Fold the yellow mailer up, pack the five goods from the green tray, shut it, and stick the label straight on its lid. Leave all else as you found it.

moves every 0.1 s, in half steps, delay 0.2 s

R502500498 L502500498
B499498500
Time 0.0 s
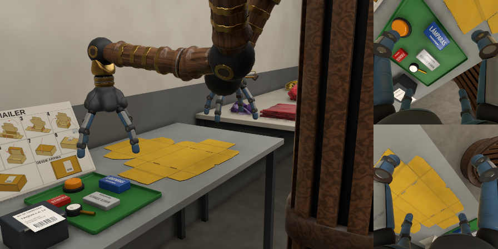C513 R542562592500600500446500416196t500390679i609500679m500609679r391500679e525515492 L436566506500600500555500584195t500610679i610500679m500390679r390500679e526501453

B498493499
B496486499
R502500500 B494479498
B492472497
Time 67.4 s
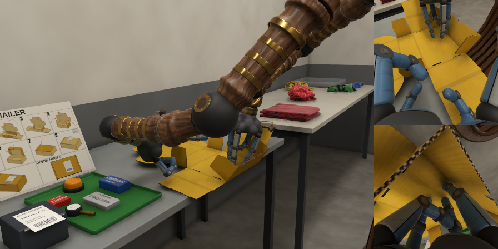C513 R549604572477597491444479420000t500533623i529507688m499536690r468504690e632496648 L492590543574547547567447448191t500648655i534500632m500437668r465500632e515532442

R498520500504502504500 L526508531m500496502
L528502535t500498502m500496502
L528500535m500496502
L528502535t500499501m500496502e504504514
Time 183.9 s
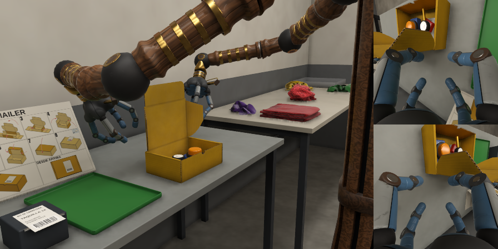C513 R503568626476577441405470499083t500449678i551500679m500551679r449500679e618490646 L441568548552577536520531407081t500551679i550500679m500450678r450500678e466509441

R488516451476508533500 L545516523536492484500e563568489
R479518462476508533500 L533518528536492482500e557558503
R476516469477508531500 L526516529537492486500
R475514473481508528500i502502501 L520514532533492488500i502499501
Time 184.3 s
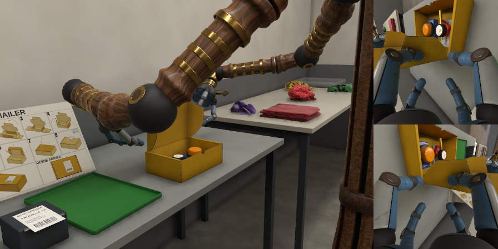C513 R503570614455558432416447511084t500448679i551499678m500552679r448500679e633508637 L453570551556558559529552420083t500551679i550501679m500449678r449500679e480526431

R473510475490506517500e490540467 L518512530519496492500i503499501
R475506479497502506500i503502502e485514490 L515508528508498497500
R486502487i503502501e490504497 L508502517i504498501
R495502495500502500500i503502501e498502498 L505500505
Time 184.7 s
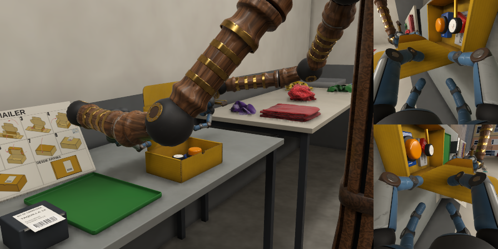C513 R497571609444541428426436521084t500448679i550499678m500552679r448500679e634522627 L457572558558541571537564433083t500551679i550501678m500449678r449500679e489534434

Ri502502501 Li503498501
hold
R500500496t500502500i497501500m500497500r503500500 L502500502t500497500i499499500m500502500r502500500
R495498491498500502500t500508500i491501499m500492500r509500500 L509498507502498498500t500492500i492499500m500507500r508500500
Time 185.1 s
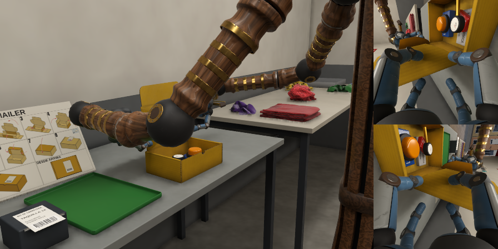C513 R496572608443541429427436522084t500448679i553500679m500552679r448500679e633523626 L457572560558540571537565433083t500551679i552501679m500449678r449500679e490535435

R490496483495500505500t500511500i487500499m500488500r512500500 L514496513505498495500t500488500i488499500m500511500r511500500
R492496483t500511500i487500500m500488500r513500500 L515496510t500488500i488499500m500511500r511500500
R499498488t500511500i488500500m500488500r513500500 L513498507t500488500i488499500m500511500r512500500
R501500490t500511500i488501500m500488500r513500500 L512500503t500488500i488500500m500511500r512500500
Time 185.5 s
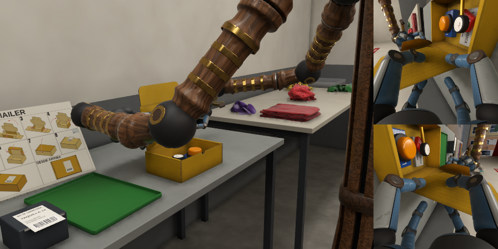C513 R494571605443538427428435523066t500458679i543499679m500543679r458500679e632524625 L459571561558537572539565435065t500541679i544500679m500457678r457500679e491536436

R501500488t500511501i487501500m500488500r513500500 L512500501t500488500i488500500m500511500r512500500
R501500488t500511500i486501499m500502499r514500499 L510500501t500488500i487500500m501498500r512500500
R501500492t500512500i485501499r514500499 L508500499t500488500i486499499m501495500r512500500
R501500492i496501498m501498499r502500499 L506500501t500494500i485499499r513500500
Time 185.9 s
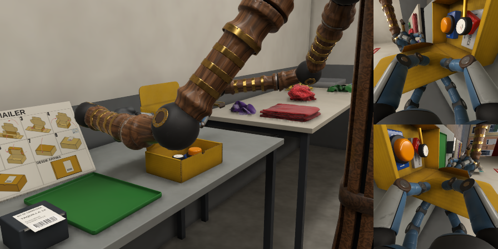C513 R494571603442538427428435523040t500471679i532499680m499531680r473500680e632525624 L461571562558537572539565435038t500526679i532501680m499468679r471500679e492537436

R499500492t500501498i494501496m501488498r506499496 L506500503t500495500i497499498r500500499
R497500494t500503495i488501492m500480494r513499491 L506500503t500495497i492499495m500510497r509501495
R497498494t500509493i480501489m500477490r521499488 L506500503t500490493i486499491m500519493r516501489
R499498494t500509494i483501491m500484492r517499490 L504498504t500489492i484499491m500520491r520502488
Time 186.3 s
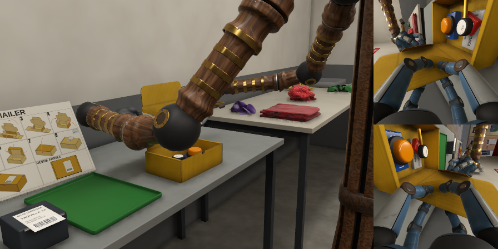C513 R494571602442538428428435523028t500480678i524499678m500527678r478501679e633525624 L462571563558538572539565435035t500517680i522501679m500462679r477499680e493538436

R499500494t500508496i490501495m501492496r512499493 L504498502t500493496i493499497m500510496r513502493
R500500498i492501496r510498494 L502498500t500494497i499500500
Rt500505498i495501498m502497499r508497496 L500498500r509503496
R498500498t500507497i493501497m502495498r510497495 L500498502t500493496i497500499m500503498r511503494
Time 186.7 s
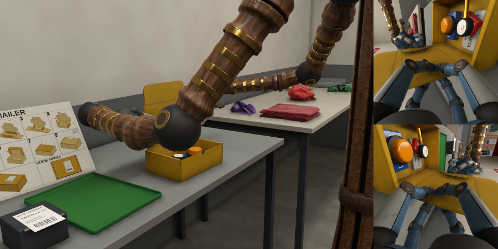C513 R493571601442538428428435523011t500484674i514498673m499515673r487501674e632525624 L463571563558538572539565435013t500512676i513501674m500480672r484498675e493538436

R498500498t500507496r510496495 Lm500504498
R498500498 L502500502t499492495i496500498m500506497r513503493
Rr510495494 L502500502t499491494i494501497m500507496r515504492
Ri494501497 Lt499491494i495501497
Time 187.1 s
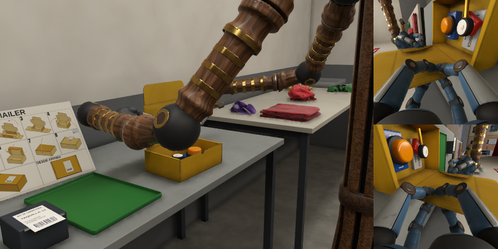C513 R493571602442538428428435523011t500485675i514498674m499515673r487501674e632525624 L462571564558538572539565435011t500512676i513501674m499481672r484499676e493538437

R500500498i494500497r510494494 Lt499491495r514504492
Rt500508495 Lt499491494i495501498
hold
Rt500506496i496501498m501497498r508496496 Lt499493496i497501499m501504498r511504494
Rt500502499i499500500m500499500r503498499 L502498500t500497499i499500499m500501499r504501498
R502498500t500499500i501500500m500501500r499500500 L502498498t500501500i501500500m500499500r499500500
R504496502t500499500i502500500m500501500r499500500e500494504 L500496496i501500500m500498500r499500500
R507496507t500498500i502501500m501502500r498500500e505494505 L495494491t500502499i502500499m501498500r499500499
R516490518i502501500m501502500e511494507 L486490480t500501499i503499499m501497500r499500499
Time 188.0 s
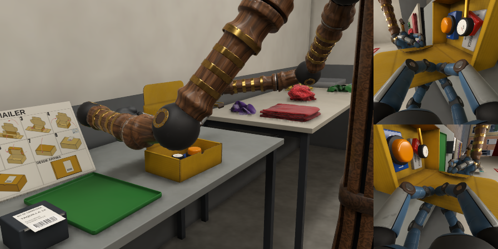C513 R493571602442538428428435523013t500483675i514496674m499515674r486500675e632525624 L462571564558538572539565435011t500513676i513502675m498482671r483499676e493538437

R526484531e517490508 L476484467t500508500i507498500m501493501r495501499e486488484
R540474546r500499498e526484513 L464476452t500515502i515497503m502482505r489502501e481480476
R547466555504498500500i499502499e531474521 L451474445498498498500i517497504m502479507r487503502
R536442546520490496500t500498501i502501501m500502501r496499501e518440548 L435492479482486486500t500508502i511499503m501487505r492501502
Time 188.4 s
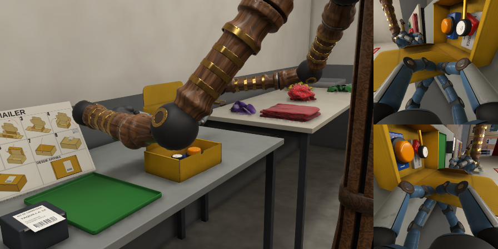C513 R496569606442538428428435524017t500481675i518496675m499518674r483501676e634524625 L459569560558538573539565435020t500517676i518502674m498477672r479498676e491536434

R520418532537480492500t500495502i506502503m500504503r493500503e500404572 L420516521465474472500t500503501i503500501m500497502
R511410525547476488500t500494503i507502504m501506504r493500504e489382578 L420532543458468467500t500502501i500500501m500503501r500500501
R508410519549476488500t500495502i506502503m501506503r494500503e480376571 L431540550458466467500m500504501
R501406508549476490500i504501502r496500502e467372562 L472552556458464467500m500504500
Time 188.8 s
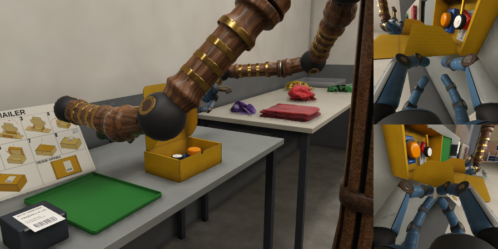C513 R504556616448550431425434508021t500479676i519498675m499520675r480500676e639511635 L445567556555541573553551432051t500530678i532500678m500460678r468500678e483529435

R491406493547476490500t500498501i503501501m500503502e450372552 L513566561456464467500m500504500
R477414474547476488500m500502501e428372541 L535572560456464469500m500504500
R463422458549478488500e406374527 L545570559456464469500m500504500
R454432447549478488500r499500500e393376512 L553566560456464469500
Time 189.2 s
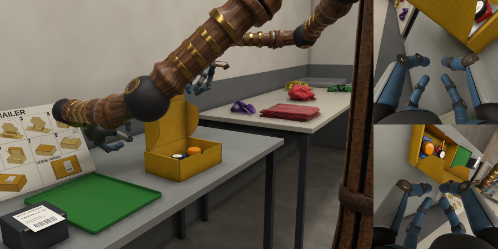C513 R504537619465578447422445471032t500474678i525500679m500525678r474500679e633482649 L437579568549551571578511438047t500531679i532500679m500464679r468500679e476523447

R451440441547478488500e379382496 L558556564456464469500
R448454434547476488500e369396481 L564540569458466467500
R445470428547476490500e365410463 L571528572460468468500
R443486424545480491500e363428449 L573522570467474478500
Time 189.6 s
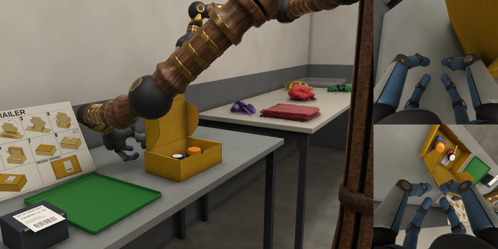C513 R495522610480595475426469441034t500473679i526500679m500527679r474500679e610454652 L448594582546562564589472464044t500532679i532500679m500468679r468500679e477523457

R445498424537484492500e368448439 L575518570480482486500
R445504424522490495500e395474444 L575516570491490493500
R450504433508496499500e420498453 L570516564
R471502461e459504475 L545510539
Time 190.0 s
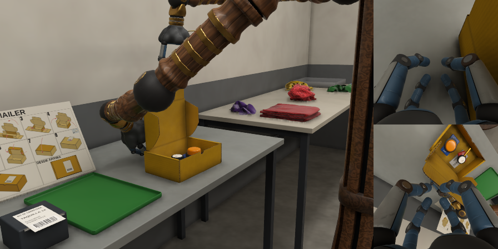C513 R482518595489599506435497424034t500473679i526500679m500527679r473500679e580438642 L463599598547568557585449491044t500532679i532500679m500468679r468500679e479521470

L518504512
hold
L502498498
hold
